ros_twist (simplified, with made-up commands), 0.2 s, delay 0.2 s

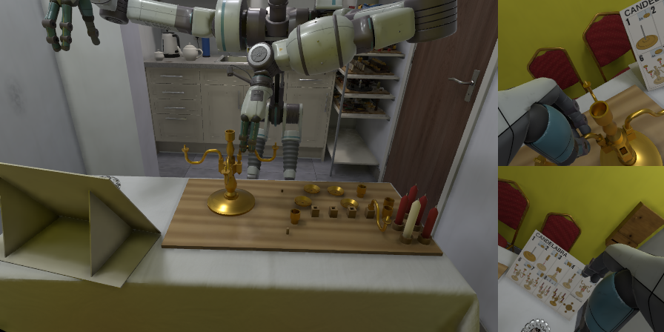R 604 -509 486, 0 0 -100, 100 0 0, 119, tips 21 -14 152, 30 130 154, 6 130 155. L 614 -32 216, 1 -8 -100, -99 -13 0, 3, tips 21 -46 153, 33 -70 154, 9 -70 154. Base. Camera 1419 96 565, -88 -14 -46, -16 99 1

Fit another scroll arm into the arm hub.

right_twist: {linear: {x: 0.000, y: 0.000, z: 0.000}, angular: {x: 0.00, y: 0.00, z: 0.00}}
right_gripper: {position: 0.119}
right_thumb: {thumb_x: 0.000, thumb_y: 0.000, thumb_z: 0.000}
right_index: {index_x: 0.000, index_y: 0.000, index_z: 0.000}
right_middle: {middle_x: 0.000, middle_y: 0.000, middle_z: 0.000}
left_twist: {linear: {x: 0.000, y: 0.000, z: -0.025}, angular: {x: 0.00, y: 0.00, z: 0.00}}
left_gripper: {position: 0.000}
left_thumb: {thumb_x: 0.000, thumb_y: 0.000, thumb_z: 0.000}
left_index: {index_x: 0.000, index_y: 0.000, index_z: 0.000}
left_middle: {middle_x: 0.000, middle_y: 0.000, middle_z: 0.000}
cmd_vel: {linear: {x: 0.000, y: 0.000}, angular: {z: 0.00}}
